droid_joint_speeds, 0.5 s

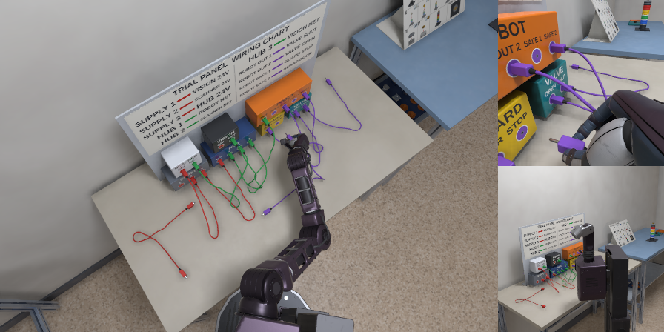R joints -41 34 85 89 24 -64 85, 32 -748 93, 49 -43 -75, -68 -73 -3, 3, tips 14 28 104, 14 49 105, 5 38 53, -9 36 47, -19 35 43. Torso joints 660. Base. Camera 85 -105 1322, 7 -38 -92, -99 -16 -1

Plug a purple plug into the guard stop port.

[0.14, 0.22, -0.22, -0.59, -0.09, 0.34, 0.00, 1.00, -0.002, 0.001, -0.002, 0.002, -0.004, -0.003, 0.000, 0.000, 0.000, 0.000, 0.000, 0.000, 0.000, 0.000, 0.000, 0.002, 0.000, 0.000, 0.000]
